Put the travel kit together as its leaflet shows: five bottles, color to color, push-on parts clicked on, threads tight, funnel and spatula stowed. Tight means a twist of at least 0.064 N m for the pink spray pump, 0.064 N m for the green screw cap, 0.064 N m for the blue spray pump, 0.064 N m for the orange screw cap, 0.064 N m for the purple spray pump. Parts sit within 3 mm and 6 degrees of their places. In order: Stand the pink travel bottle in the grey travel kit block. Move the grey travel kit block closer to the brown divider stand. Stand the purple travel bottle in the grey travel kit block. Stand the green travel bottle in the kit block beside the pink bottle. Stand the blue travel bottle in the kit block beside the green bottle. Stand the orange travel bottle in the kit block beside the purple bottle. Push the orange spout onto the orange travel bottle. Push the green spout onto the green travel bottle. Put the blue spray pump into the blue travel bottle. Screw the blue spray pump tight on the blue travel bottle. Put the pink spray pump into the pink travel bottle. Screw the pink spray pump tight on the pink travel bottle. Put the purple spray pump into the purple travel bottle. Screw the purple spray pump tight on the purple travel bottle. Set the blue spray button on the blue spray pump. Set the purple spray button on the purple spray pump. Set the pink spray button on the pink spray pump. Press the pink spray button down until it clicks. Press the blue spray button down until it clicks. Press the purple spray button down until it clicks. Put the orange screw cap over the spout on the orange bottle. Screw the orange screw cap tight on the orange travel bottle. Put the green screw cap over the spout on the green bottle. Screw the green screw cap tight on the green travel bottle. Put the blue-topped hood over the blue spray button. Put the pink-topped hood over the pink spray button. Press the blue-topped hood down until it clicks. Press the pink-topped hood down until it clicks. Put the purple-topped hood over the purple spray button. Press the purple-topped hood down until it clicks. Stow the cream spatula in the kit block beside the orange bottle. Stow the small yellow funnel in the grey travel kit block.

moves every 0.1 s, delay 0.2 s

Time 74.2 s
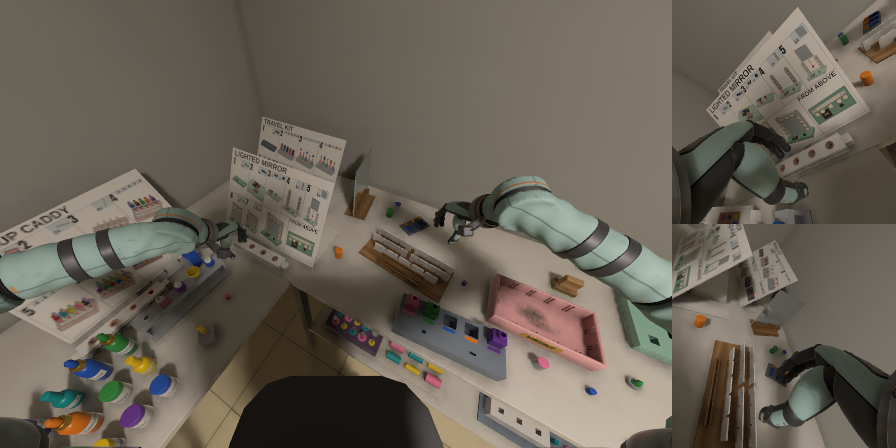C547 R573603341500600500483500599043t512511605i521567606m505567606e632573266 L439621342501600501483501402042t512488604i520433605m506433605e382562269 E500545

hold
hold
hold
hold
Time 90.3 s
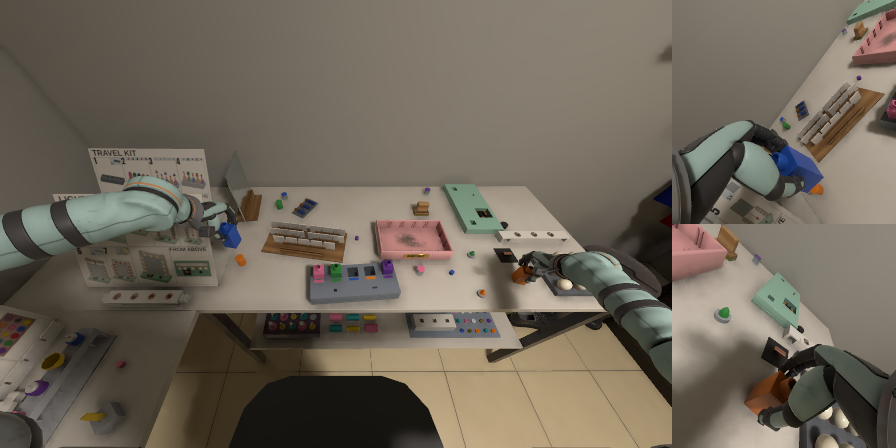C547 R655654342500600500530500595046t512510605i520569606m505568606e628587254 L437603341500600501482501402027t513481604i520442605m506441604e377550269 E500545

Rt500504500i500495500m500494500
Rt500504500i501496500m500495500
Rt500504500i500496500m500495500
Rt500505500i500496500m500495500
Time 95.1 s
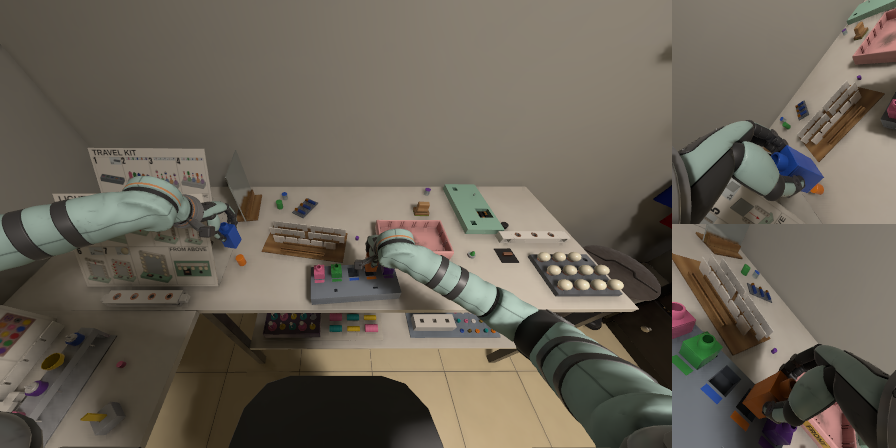C547 R531638344500600500492500600027t513517604i520557605m505557605e595603280 L437603341500600501482501402027t513481604i520442605m506441604e377550269 E500545

hold
hold
hold
hold
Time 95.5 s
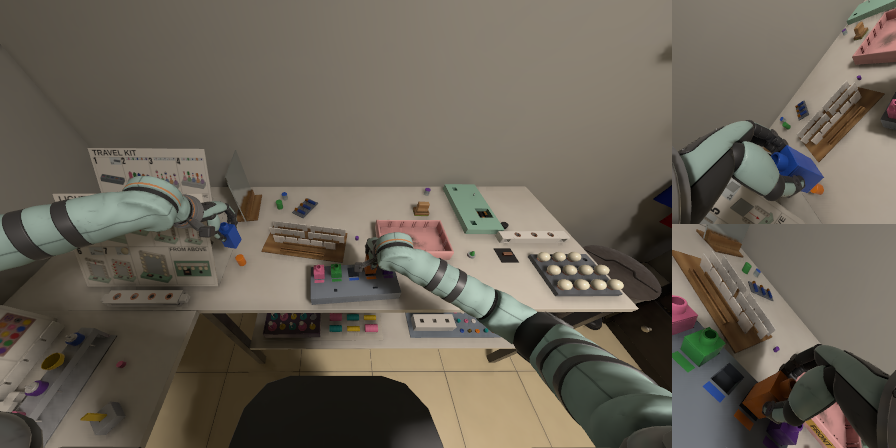C547 R531640344500600501492499600027t513517604i520557605m505557605e595604279 L437603341500600501482501402027t513481604i520442605m506441604e377550269 E500545

hold
hold
hold
R502499499
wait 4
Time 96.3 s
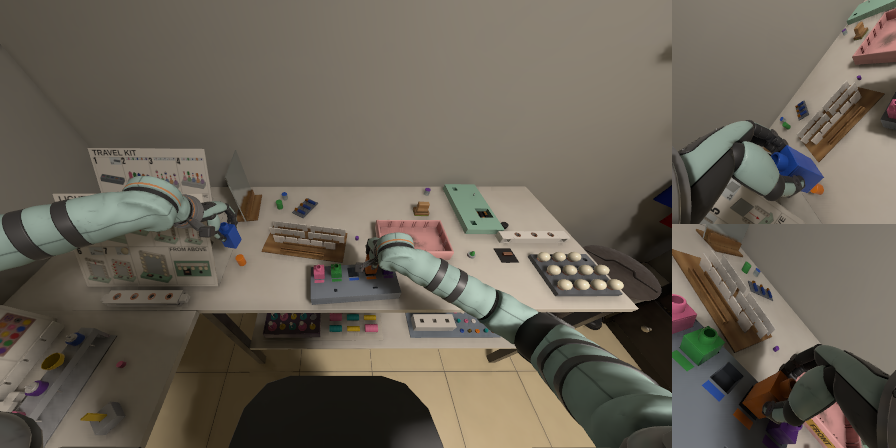C547 R532640344500600501493499600027t513517604i520557605m505557605e595604279 L437603341500600501482501402027t513481604i520442605m506441604e377550269 E500545

hold
Ri500494499m499492497
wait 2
R500502500500500498500
R500505500500500496500
R500505500500500497500
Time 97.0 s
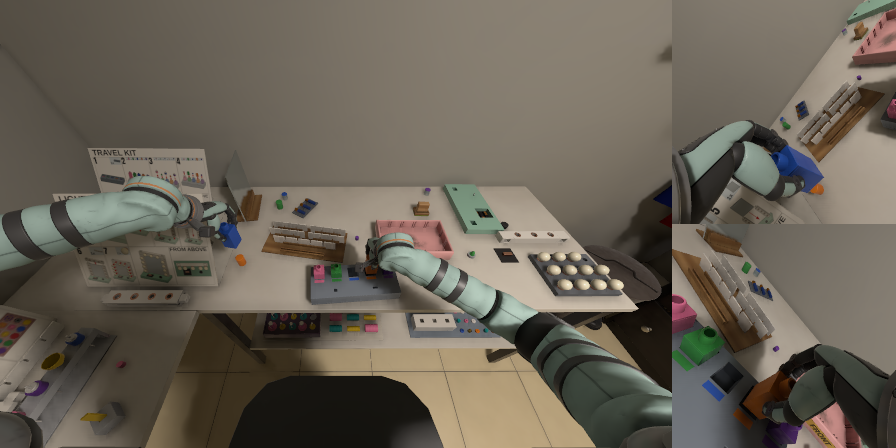C547 R532640344500600501493499600027t513517604i520557605m505557605e595604279 L437603341500600501482501402027t513481604i520442605m506441604e377550269 E500545

R500504499
R501505499
R501506499
R501508499
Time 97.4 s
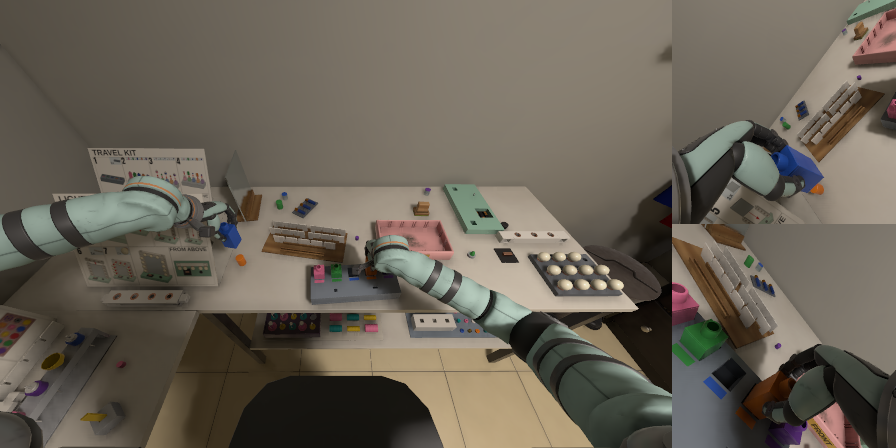C547 R532643345504600500493500600027t513517604i520556605m505556605e594604279 L437603341500600501482501402027t513481604i520442605m506441604e377550269 E500545

R500511499
R500512499
R501510499
R501505499
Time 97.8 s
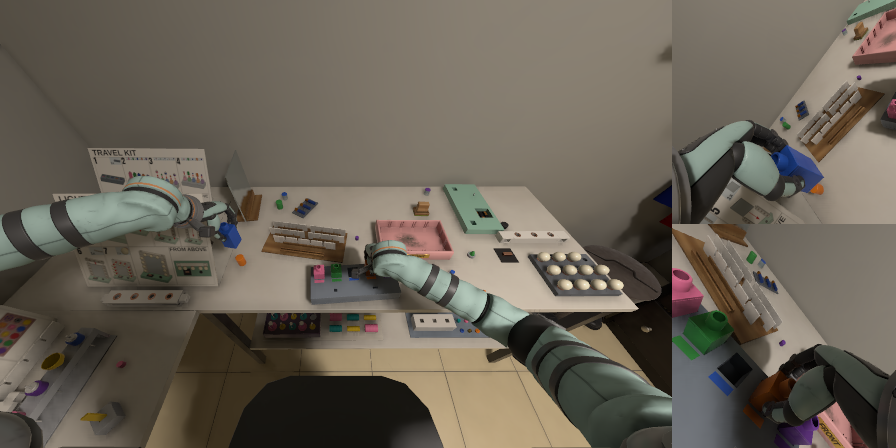C547 R531649345504600500492500600027t513517604i520556605m505556605e593605278 L437603341500600501482501402027t513481604i520442605m506441604e377550269 E500545

hold
R501499499
hold
Rt501511498i499496499m500495498
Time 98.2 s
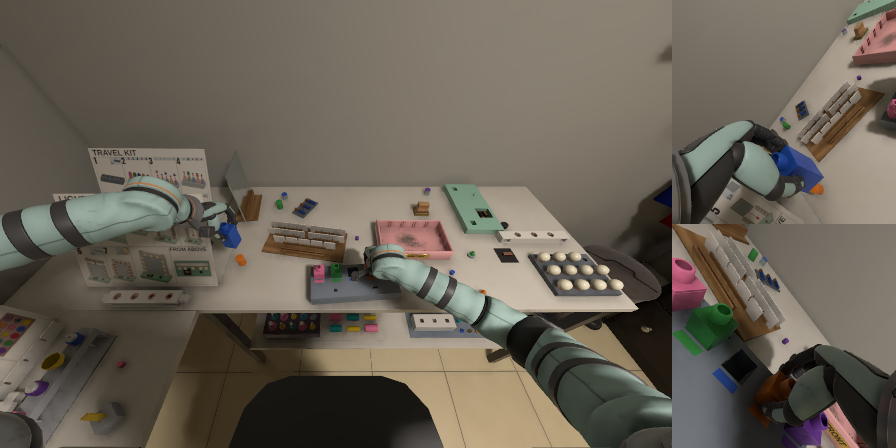C547 R532651345504600500492500600027t513517604i520556605m505556605e593606278 L437603341500600501482501402027t513481604i520442605m506441604e377550269 E500545

Rt500504500i500499500m500498500
Rt500499500i500501500m500501500
Rt500499500i500501500m500501500
Rt500498500i500502500m500502500
Rt500498500i500503500m500502500 Lt500486497i499507499
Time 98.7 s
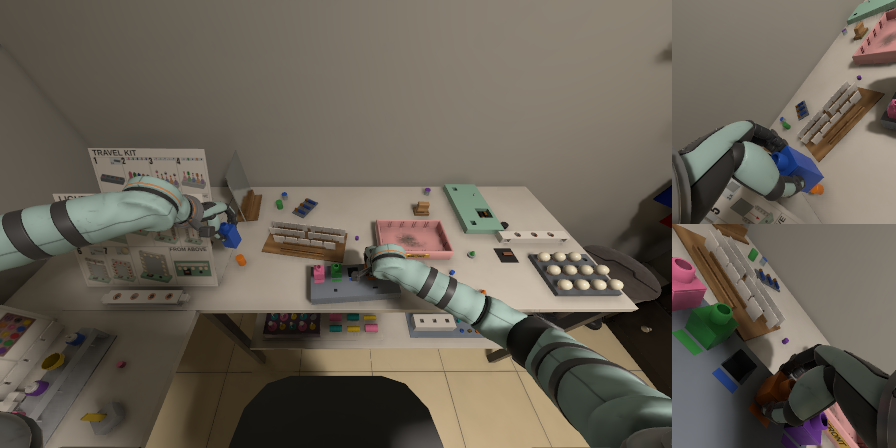C547 R532651345504600500493500600029t513516605i520557605m505557605e593606278 L437603341500600501482501402027t513481604i520442605m506441604e377550269 E500545

Rt500495500i500507500m500507500
Ri500508500m500508500
Rt500498500
hold
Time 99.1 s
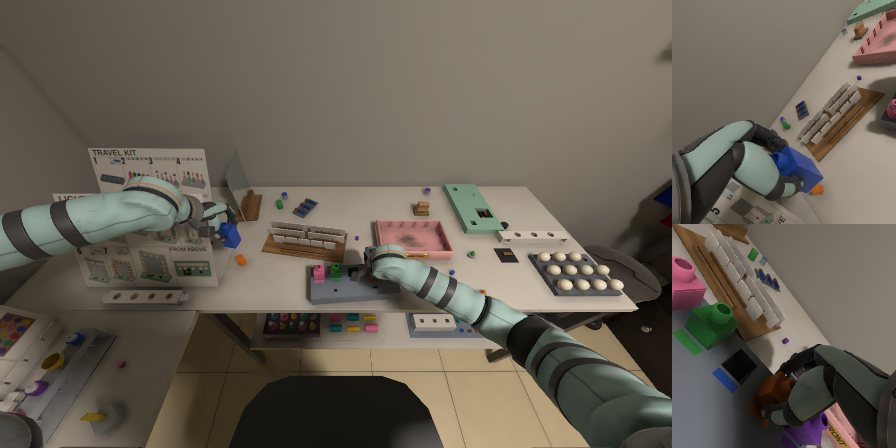C547 R532651345504600500492500600035t513513605i520561605m505560605e593606278 L437603341500600501482501402027t512481604i520441605m506441604e377550269 E500545

Rm501501500
hold
hold
R501489499 L511498499500499500500
R501479499 L522498499500498500500
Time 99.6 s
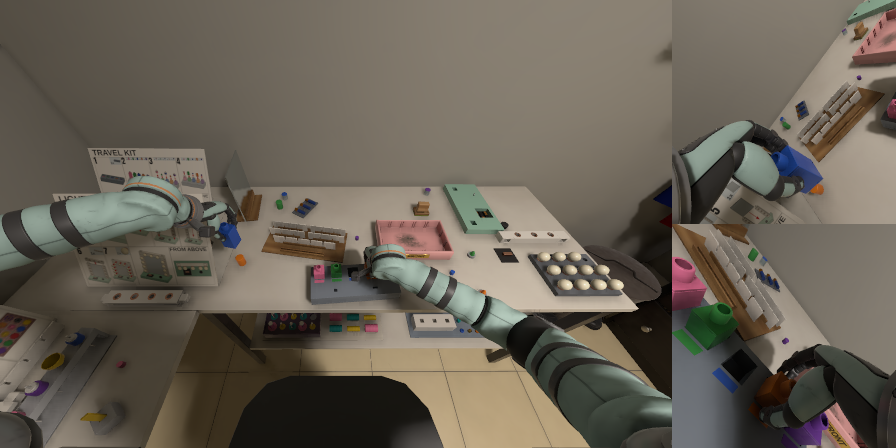C547 R532651345504600500492500600043t512511605i520567605m506567605e593606278 L437603341500600501482501402027t512481604i520442606m506441604e377550269 E500545

R502470499e503492507 L533498500500497500500
R505463499e506490508 L543499501500496500500
R519466498500499500500e517489502 L549498501500496500500
R535473496499498501500e530486494 L552498500500496500500t502486497m499506499
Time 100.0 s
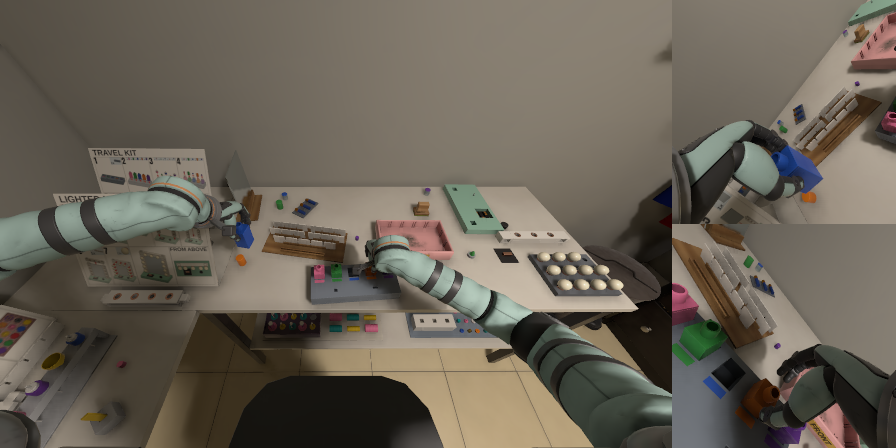C547 R532641345504600501492500600043t512511605i520567605m506567605e594604279 L449603341500600500486500401027t512481604i520442606m506441604e381553276 E500545

R544478495499497501500e537483487 L554498500501496500500
R547482494500497501500e538481483 L554498500501495500500
R547483494500498501500e538478480 L553498500500495500500
R546484494500498501500 L552498500500496500500
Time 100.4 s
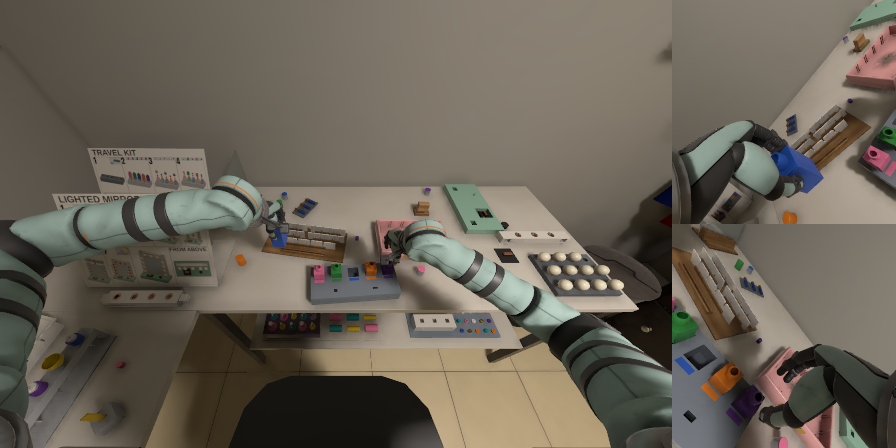C547 R547629343503600500489500599043t512511605i520567605m506567605e606598276 L471603342500600501492501400027t512480604i520441606m506441605e395559292 E500545

R542485495499497501500 L552498500500496500500
R536486496499497501500 L551499500500495499500
R526489497 L551499501500495499500
R517492498 L549500500501496500500
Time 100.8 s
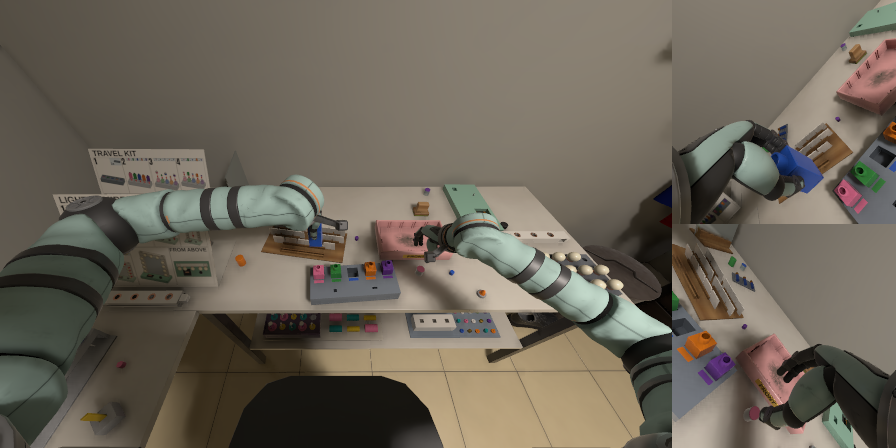C547 R567623341501600500485500599043t512511605i520567605m506567605e621588267 L495604343500600500500500400027t513480604i520441606m506441605e417561306 E500545

R508495499500500500500 L542507500501497500500
L532517500500497499500
L516529500
L503538499
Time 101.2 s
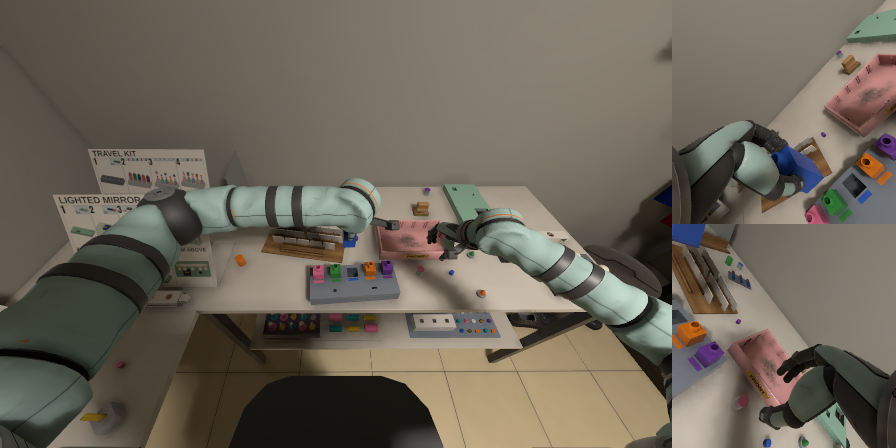C547 R573621341500600500484500599043t512511605i520567605m506567605e626583263 L515606343499600500506500400027t513480604i520441606m506441605e440561311 E500545

L498542499
L498542499
L498540499
L498537499
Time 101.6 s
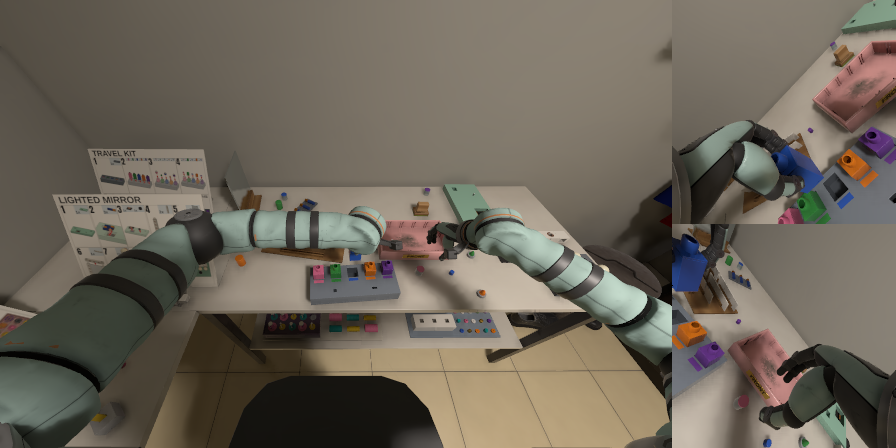C547 R573621341500600500484500599043t512511605i520567605m506567605e626583263 L518624343500600500507500400027t513480604i520441606m506441605e445570309 E500545

L499528498
L499518499
L499509499
hold
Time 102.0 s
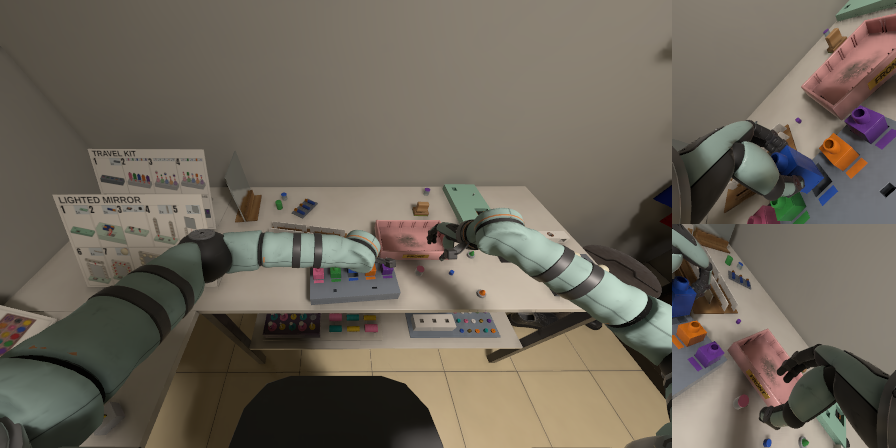C547 R573621341500600500484500599043t512511605i520567605m506567605e626583263 L518640343500600500507500400027t513480604i520441606m506441605e447580305 E500545

hold
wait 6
R498498498 L498498499
Le500496502
L498498499
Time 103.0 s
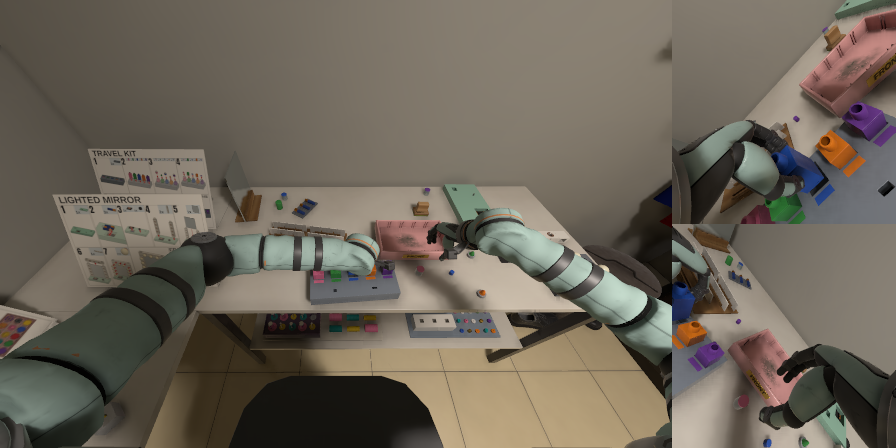C547 R573621341500600500484500599043t512511605i520567605m506567605e626583263 L518641343500600500507500400027t513480604i520441606m506441605e447581305 E500545

hold
hold
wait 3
L500501499
L500504499501500501500
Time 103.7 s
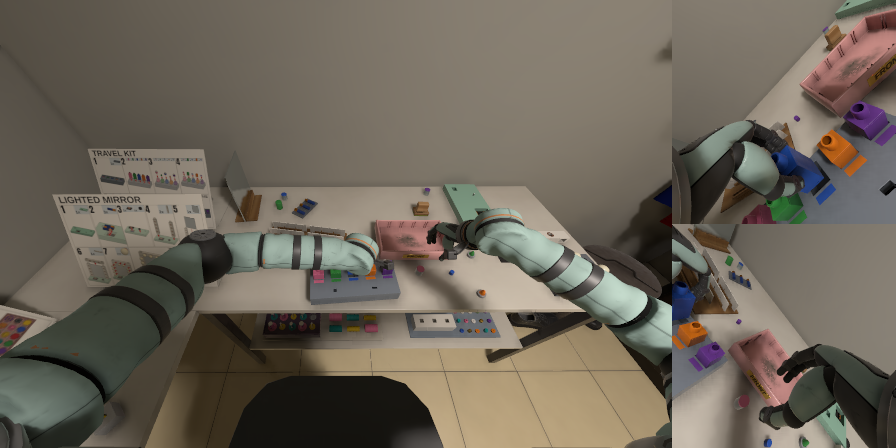C547 R573621341500600500484500599043t512511605i520567605m506567605e626583263 L517640343500600500507500400027t513480604i520441606m506441605e447580306 E500545

L500505499
L499505499500500500500
L499505498
L499505498
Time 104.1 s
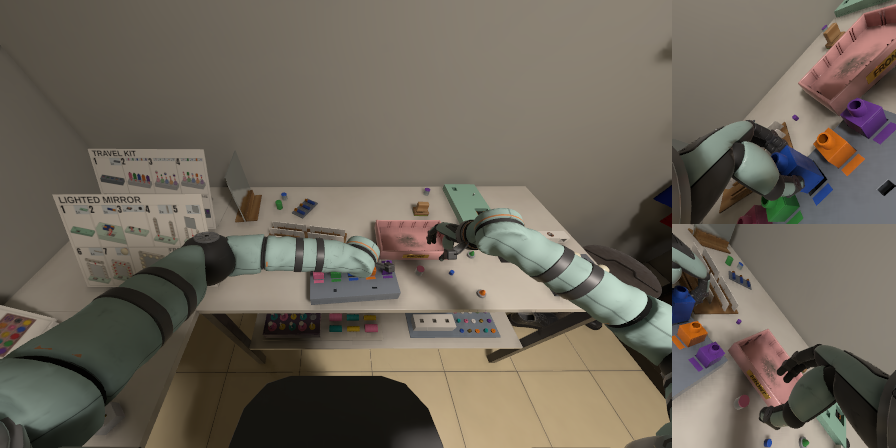C547 R573621341500600500484500599043t512511605i520567605m506567605e626583263 L518643343499600500507500400027t513480604i520441606m506441605e448581305 E500545

L499508499
L499511499
L499512499
L499510499
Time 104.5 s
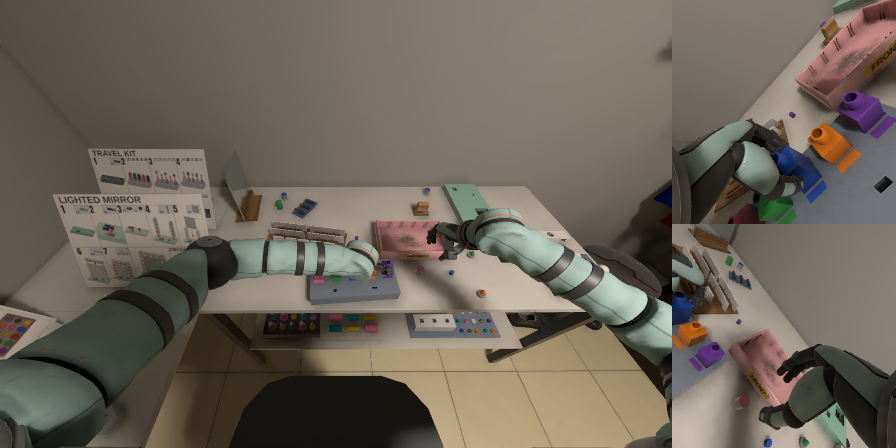C547 R573621341500600500484500599043t512511605i520567605m506567605e626583263 L518647343499600500507500400027t513480604i520441606m506441605e449582304 E500545

L499505499
hold
hold
hold
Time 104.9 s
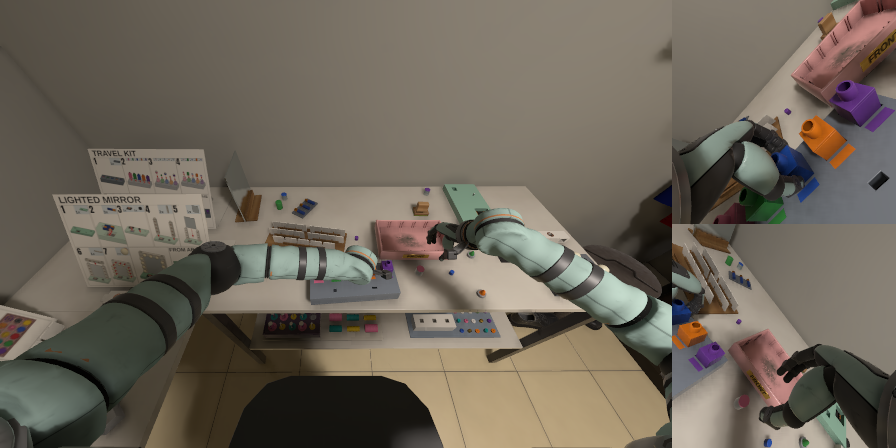C547 R573621341500600500484500599043t512511605i520567605m506567605e626583263 L518651343499600500507500400027t513480604i520441606m506441605e450585303 E500545

Lt501494499i500504499m500503499
Lt501500500i500501500m500501500
Lt500501500i500499500m500499500
Lt500501500i500498500m500498500
Lt500501500i500497500m500497500
Lt500502500i500497500m500497500
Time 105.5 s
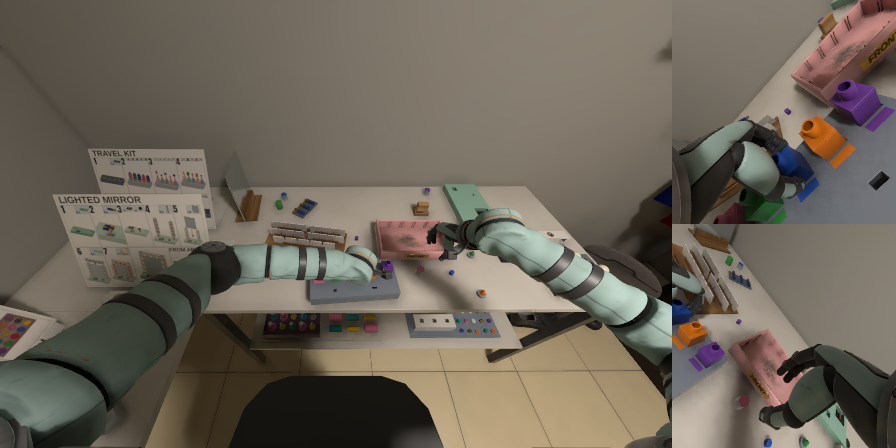C547 R573621341500600500484500599043t512511605i520567605m506567605e626583263 L518651343499600500507500400030t513483605i520440606m506440605e449584303 E500545

Lt500506500i500493500m500494500
hold
Lt500504500i500496500
hold
hold
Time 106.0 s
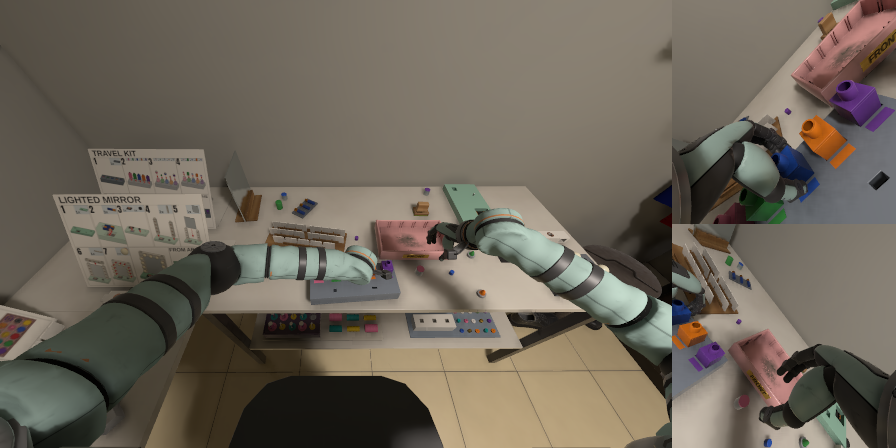C547 R573621341500600500484500599043t512511605i520567605m506567605e626583263 L518651343499600500507500400040t513487605i520434606m506434605e449585303 E500545

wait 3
R507502498500496500500t500505500i500495500m500495500 L499490499
R516507495500491500500 L499480499
R523511493500487500500t500505500i500495500m500495500 L499470499e494486508
R529514492500484500500t500505500i500496500m500496500 L495463498500501500500e490482509
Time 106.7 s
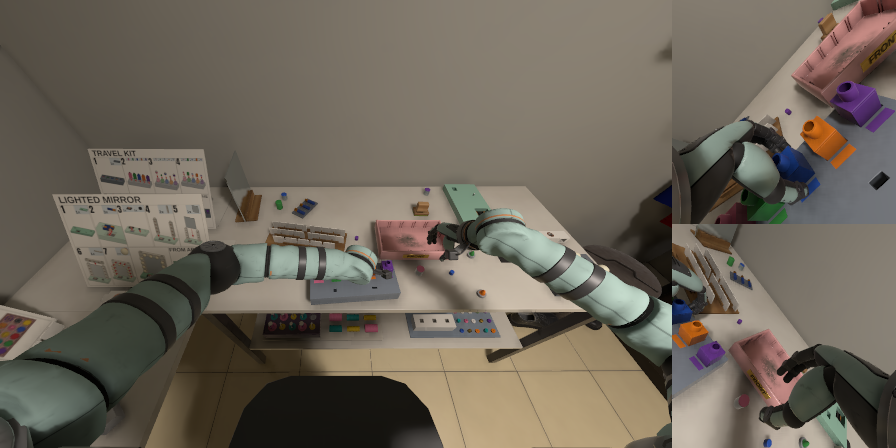C547 R574621340500600500482500598042t512512605i520566605m506566605e627582262 L518649343499600500507500400043t513488605i520433606m506433605e449584303 E500545

R532516491500483500500t500503500i500498500m500498500 L481467498500503500500e475483507
R532515491501482500500t501507499i499496499m500496499 L466474499500504500500e462485504
R531515491501482500500t500501500i500499500m500499500 L456482498499505500500e454487500
R531515492500482499500 L452485498499506500500e450487495
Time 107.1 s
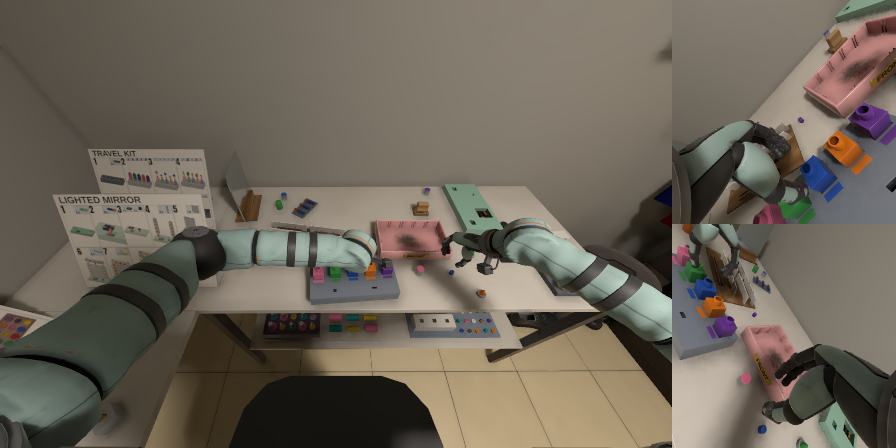C547 R586628337500600499460500591030t513518605i520560605m506560605e632577253 L514636343499600501505501400043t513489605i520433606m506433605e442577307 E500545

R533515492500482499500m500501500 L451486498500507500500e450486491
R533515492500482499500 L451487498500507500500e451484487
R533516491500482499500 L451487498499506500500e453482484
R531516491501483500500 L452487498499506500500
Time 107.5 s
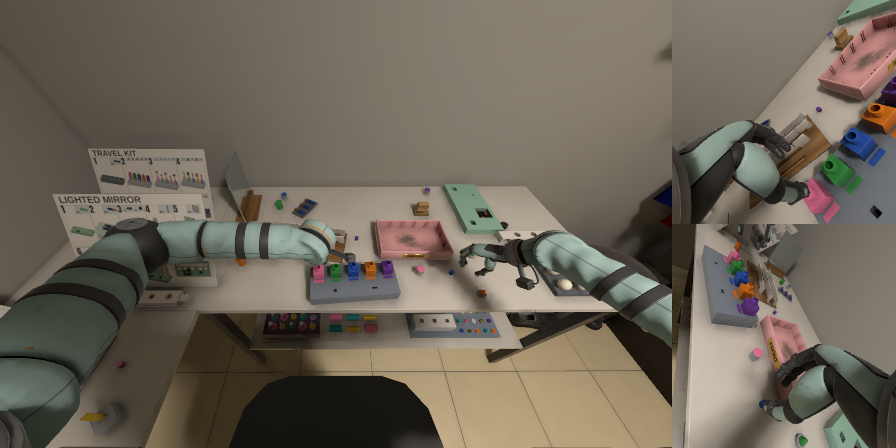C547 R602636334500600500436500577027t513519605i520559605m506559605e634575248 L495628343500600501496501400043t513489605i520433606m506433605e421571305 E500545

R526518492501485500500 L457488498500506500500
R520519494500488499500 L463489498500505500500
R511518497500493499500 L471492498500504500500
R503515499 L481494499
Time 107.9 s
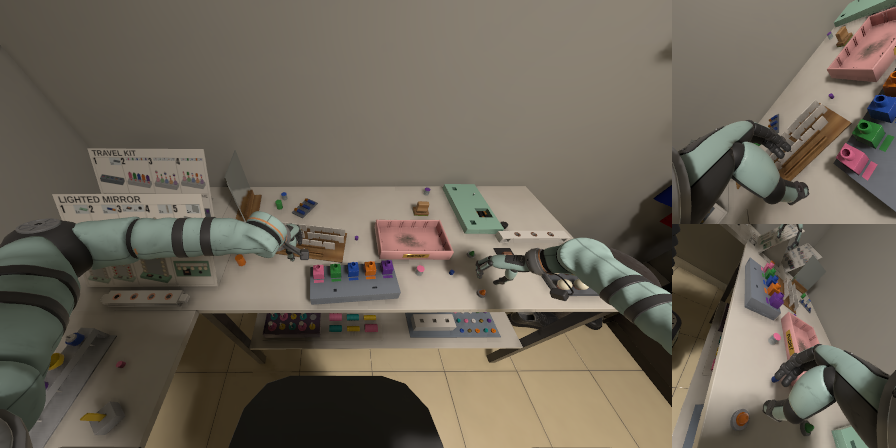C547 R616644331499600501419499559028t513519605i520559605m506559605e632581249 L474623342500600501486501401043t513489605i520433606m506433605e400563296 E500545

R500508499 L490496500
hold
hold
hold
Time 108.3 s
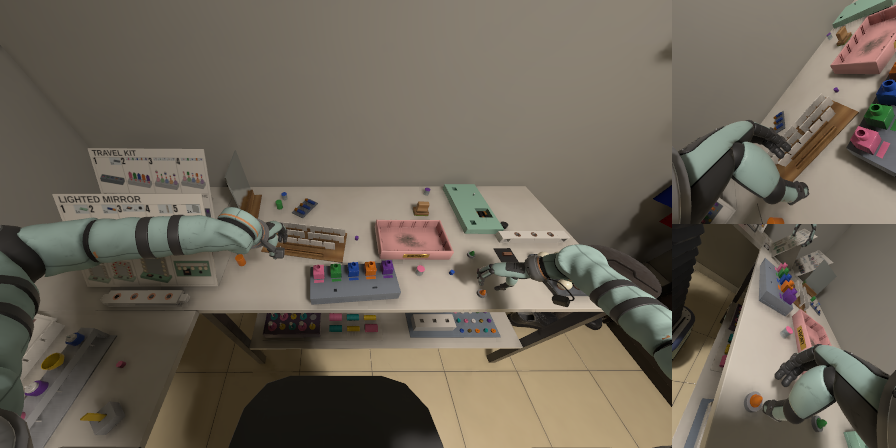C547 R619651330499600500415499553028t513519605i520559605m506559605e629585252 L465621342501600501482501402043t513489605i520433606m506433605e393560291 E500545

hold
R500504499
R500510498499500500500
R499514498
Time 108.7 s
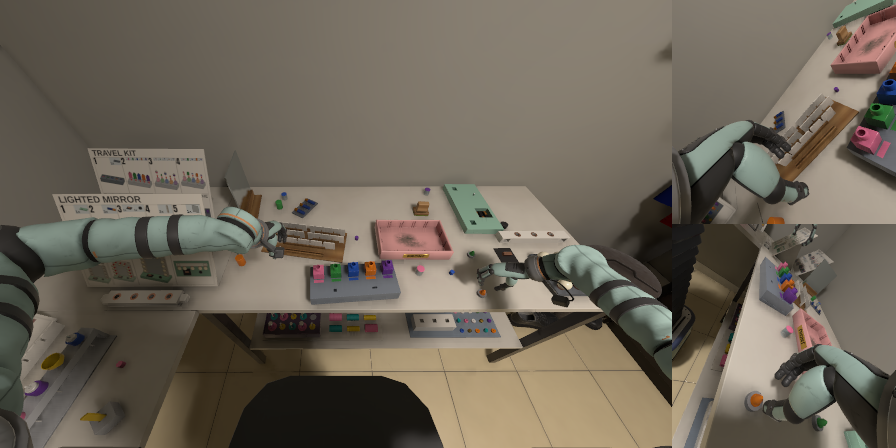C547 R619651330500600500415500553028t513519605i520559605m506559605e629585252 L465621342500600500482501402043t513489605i520433606m506433605e393559291 E500545

R499515499
R500513499
R500510499 L499499498500501500500
R499504499
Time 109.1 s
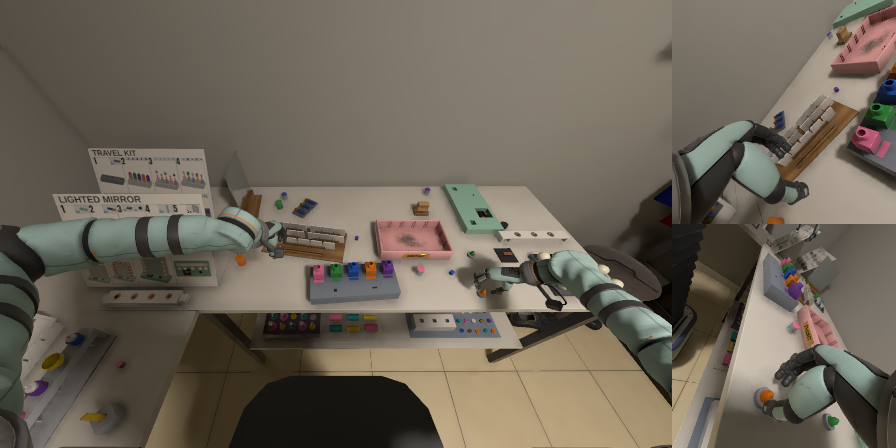C547 R619657330499600499415500553028t513519605i520559605m506559605e627589253 L465621342500600500482501402043t513489605i520433606m506433605e393559291 E500545

R499500499
hold
hold
Rt500504500i500497500m500498500
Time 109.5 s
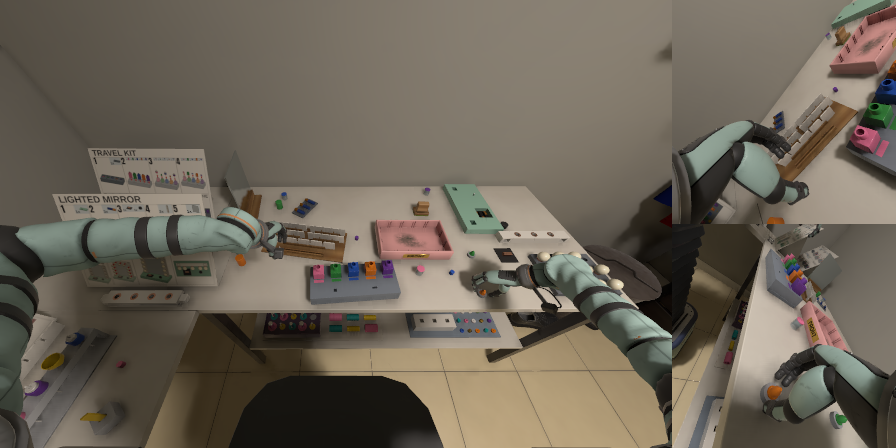C547 R619661330500600499415500553028t513519605i520559605m506559605e625590254 L465621342500600500481500402043t513489605i520433606m506433605e393559291 E500545

Rt500506500i500495500m500496500
Ri500495500m500496500
Rt500505500i500495500m500496500
R499498499t500504500i500495500m500496500
Rt500505500i500494500m500495500
Rt500505500i500494500m500495500
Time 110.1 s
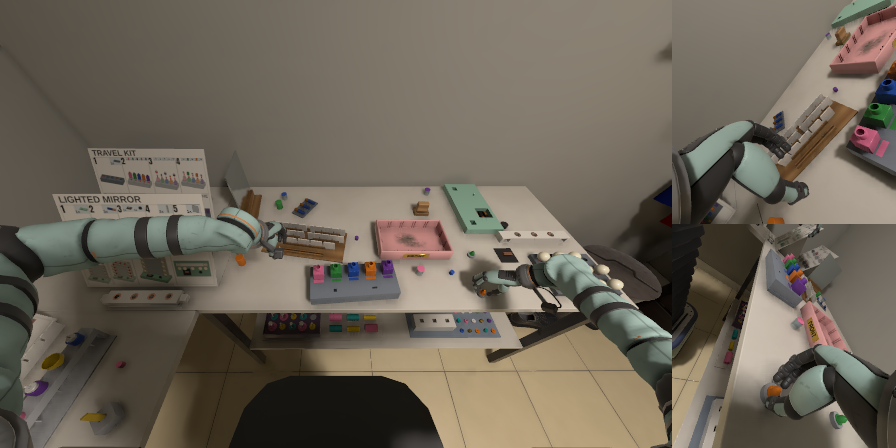C547 R619661330500600500415500553018t513524605i520554605m506555605e625590254 L465621342500600500481500402043t513489605i520433606m506433605e393559291 E500545

Rt500505500i500494500m500495500
Rt500505500i500494500m500495500
Rt500502499i499498499m500499500
Rt500507497i499497498m499498498
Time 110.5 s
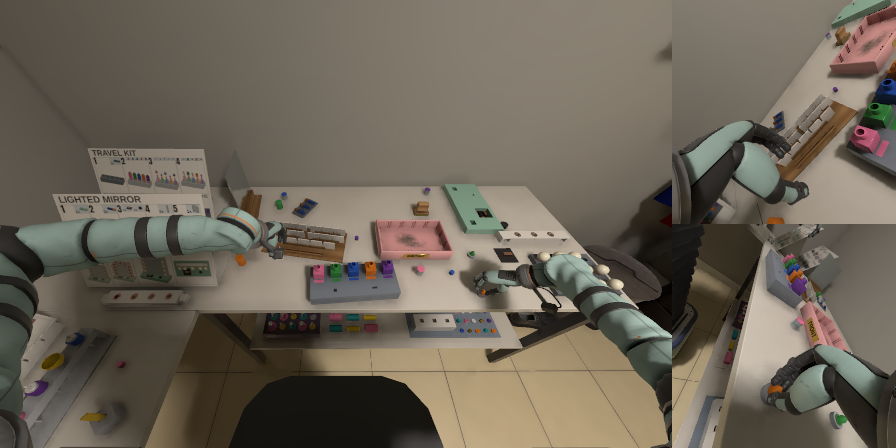C547 R619661330500600500415500553007t513529605i521548606m506550605e625590254 L465621342500600500481500402043t513489605i520433606m506433605e393559291 E500545

Rt501509497m499498498
Ri499496498m500496498
Ri499496499
hold
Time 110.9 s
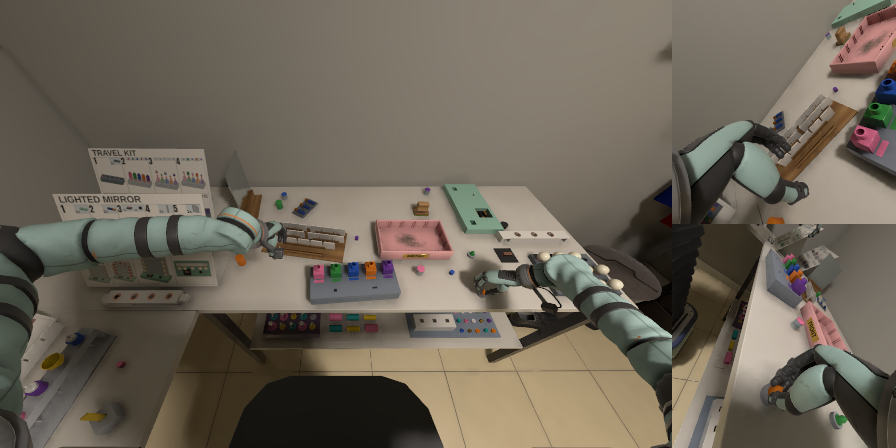C547 R619661330500600500415500553005t512530604i520547605m505550605e625590254 L465621342500600500481500402043t513489605i520433606m506433605e393559291 E500545

hold
hold
hold
R499488499
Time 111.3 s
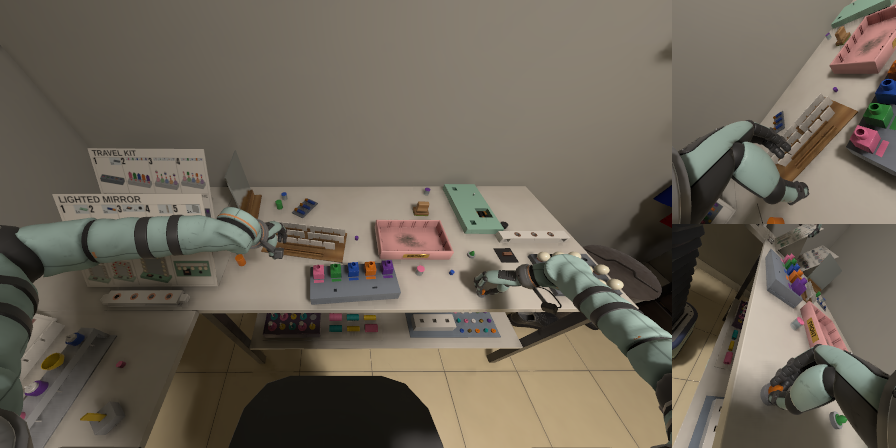C547 R619661330500600500415500553005t513531604i521547606m506549605e625590254 L465621342500600500481500402043t513489605i520433606m506433605e393559291 E500545

R499477499
R500465499 L499498499
R500456499
R498450499
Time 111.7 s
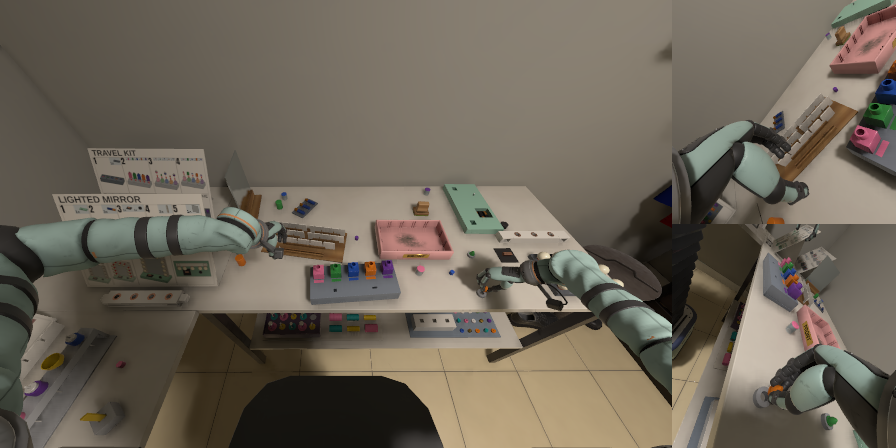C547 R619652330500600500416500554005t513531604i521547606m506549605e629586252 L465621342500600500481500402043t513489605i520433606m506433605e393559290 E500545

R494450500
R480464502
R464479505
R453490507
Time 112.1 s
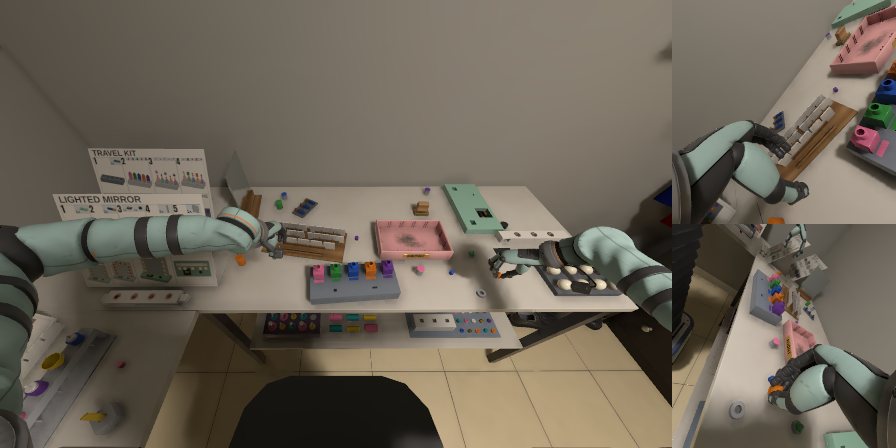C547 R617634330500600500416500554005t513531604i521547606m506549605e634576249 L465621342500600500481500402043t513489605i520433606m506433605e393559291 E500545

R448496508
R447498508
R447498507
R447498507
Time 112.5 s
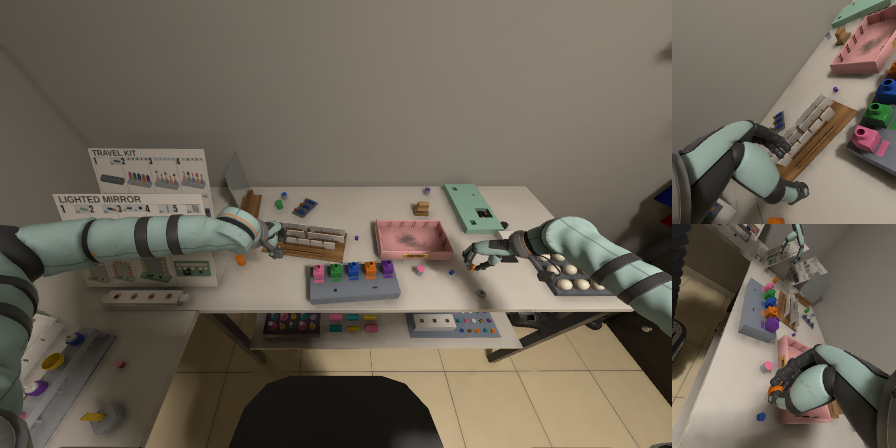C547 R596630334500600499416501554005t513531604i521547606m506549605e633575253 L465621342500600500481500402043t513489605i520433606m506433605e393559291 E500545

R447499508
R447499508
R447498507
R448498507
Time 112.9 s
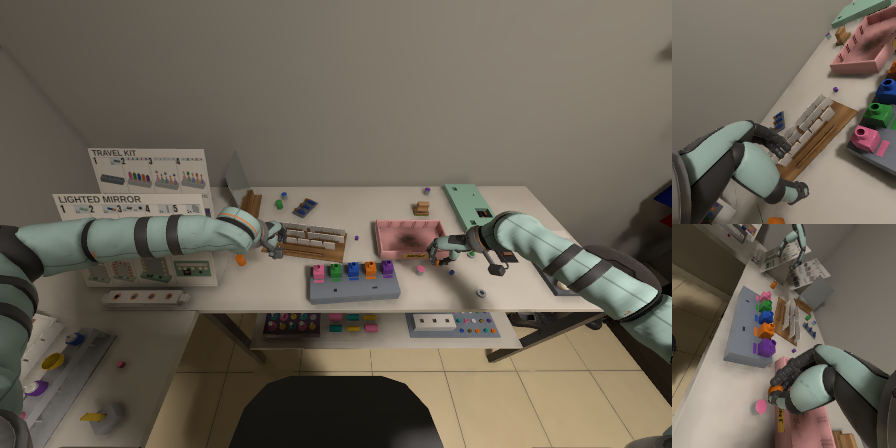C547 R573631338500600499415501553005t513531604i521547606m506549605e628580262 L465621342500600500481500402043t513489605i520433606m506433605e393559291 E500545

R448498508501501500500
R448498508
R450499507
R457503506
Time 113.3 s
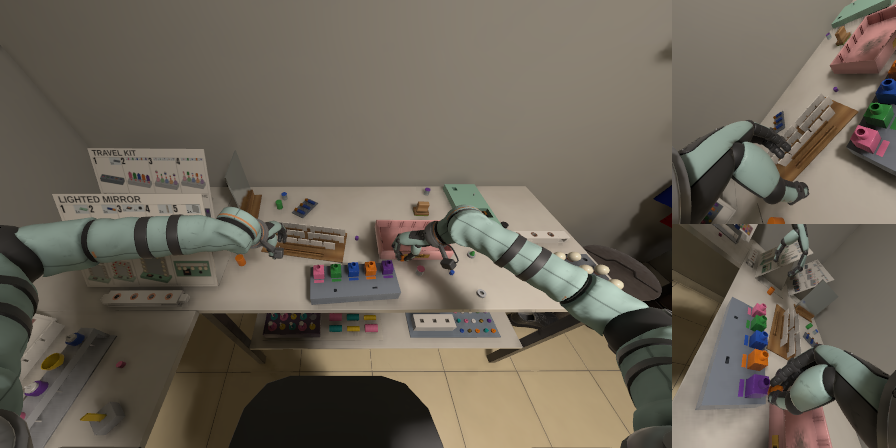C547 R549630341500600500416501554005t513531604i521547606m506549605e619586274 L465621342500600500481500402043t513489605i520433606m506433605e393559290 E500545

R467507504
R482511501
R494513500e490511498
R500508499
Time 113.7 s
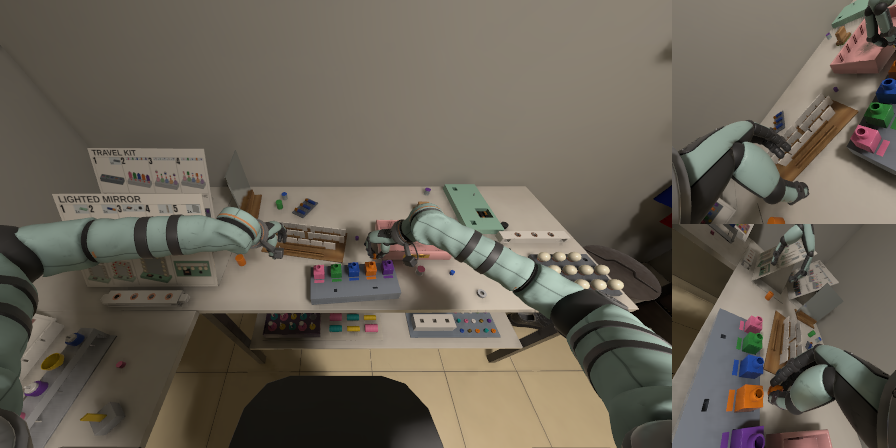C547 R532633344500600500416501554005t513531604i521547606m506549605e607590283 L465621342500600500481500402043t513489605i520433606m506433605e394559290 E500545

R501502498
hold
hold
hold
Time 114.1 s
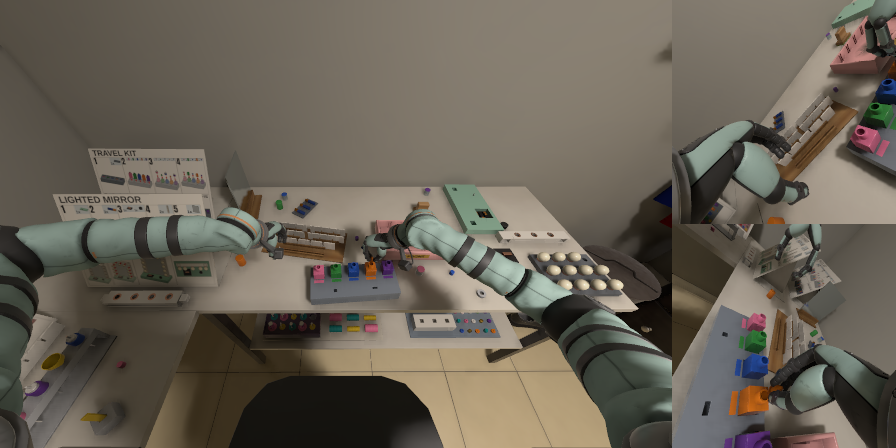C547 R532637344500600500416500554005t513531604i521547606m506549605e604593283 L465621342500600500481500402043t513489605i520433606m506433605e393559290 E500545

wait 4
R501499499
Rt502507498i499495498
hold
R501498499
hold
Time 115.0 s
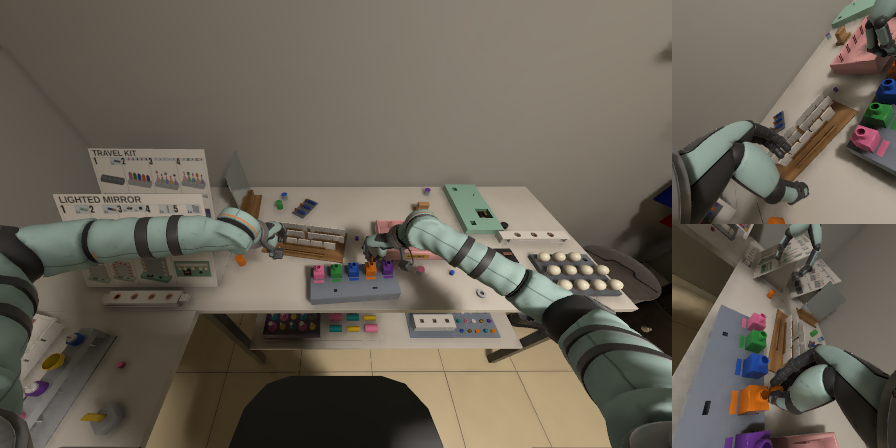C547 R532637344500600500416500554004t513531604i521547606m506549605e605593282 L465621342500600500481500402043t513489605i520433606m506433605e393559290 E500545

hold
hold
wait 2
R499501498500500501500t502508498m499496499
R499504497501500502500
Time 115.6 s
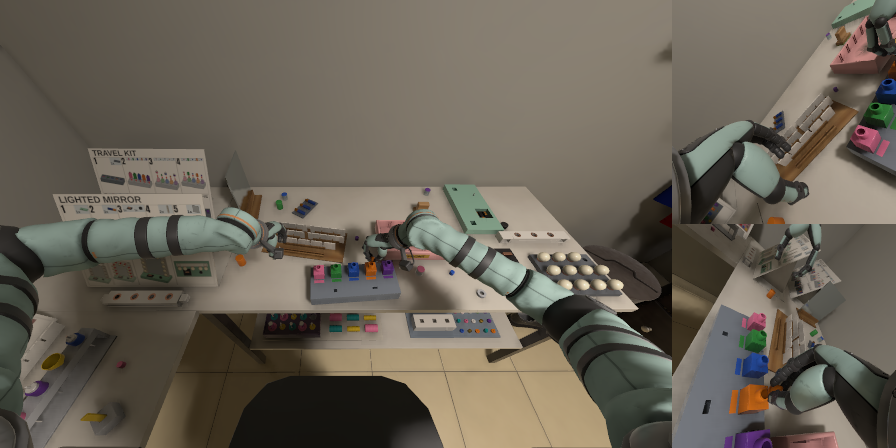C547 R532637344500600500416500554004t513531604i521546605m506549605e605593282 L465621342500600500481500402043t513489605i520433606m506433605e393559290 E500545

R500504498t502509497
R500503498
R500502499
R500502499
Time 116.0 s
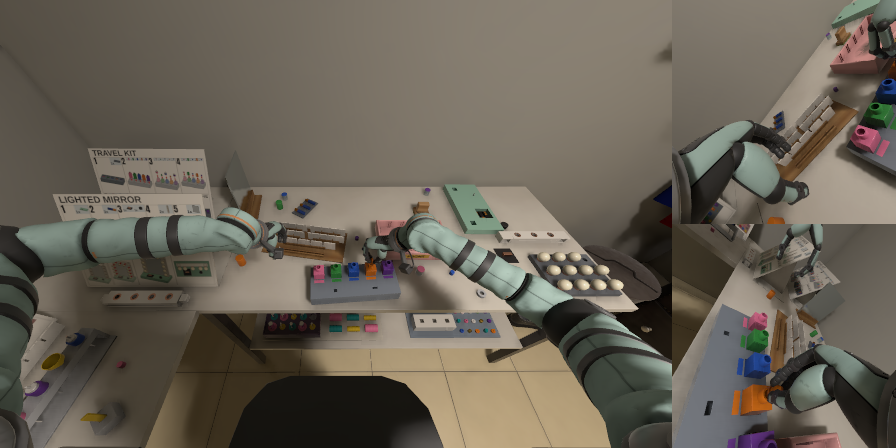C547 R532639344498600501416498554004t514531605i521546605m505548605e605595281 L465621342500600500481500402043t513489605i520433606m506433605e393559290 E500545

R500503499
R500503499
hold
R500502498t500508498
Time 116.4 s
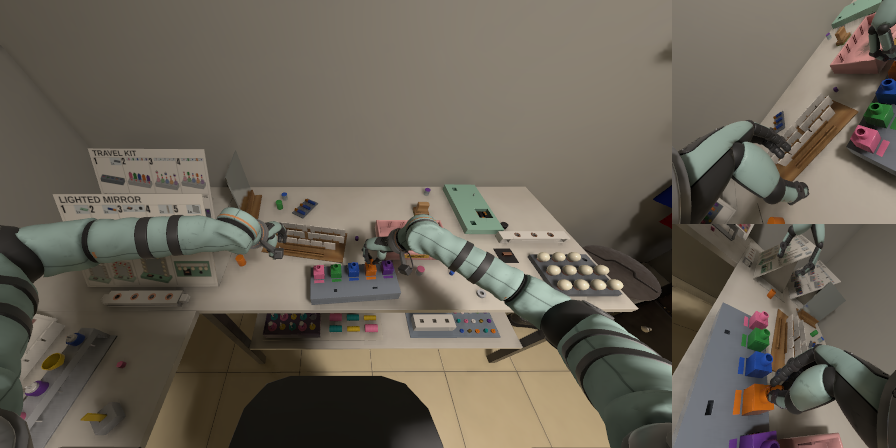C547 R532640344498600501416498554003t514531604i521546605m505548605e604595281 L465621342500600500481500402043t513489605i520433606m506433605e393560291 E500545

hold
hold
R501504499
R501506499
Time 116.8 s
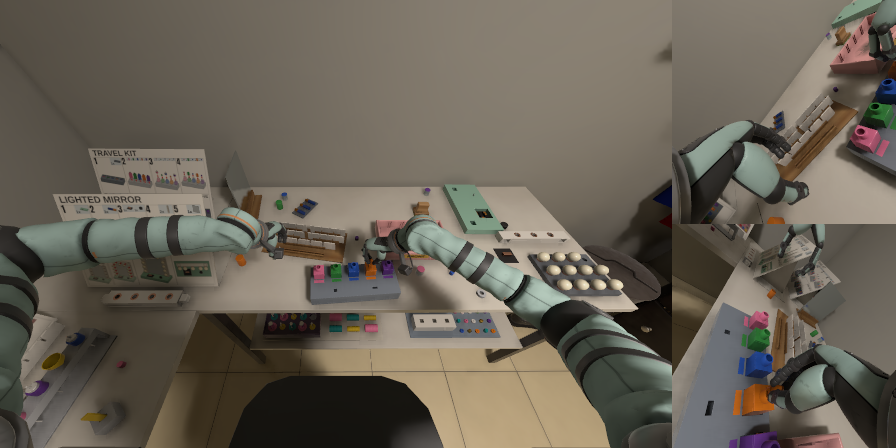C547 R532640344498600501416498554003t514531604i521546605m505548605e604595281 L465621342500600500481500402043t513489605i520433606m506433605e393560291 E500545

R501508498
R501509498
R501510499
R500511499
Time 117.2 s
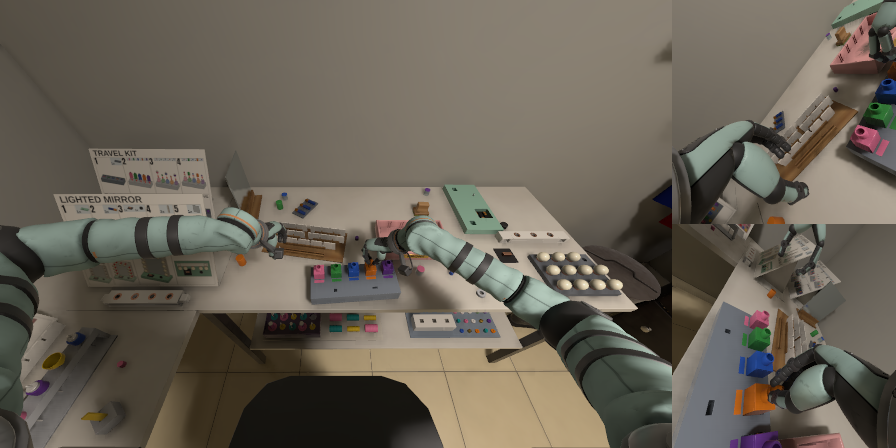C547 R532641345498600501416498554003t513531605i521546605m505548604e604596281 L465621342500600500481501402043t513489605i520433606m506433605e394560291 E500545

R501511498
R501512499
R501512499
hold
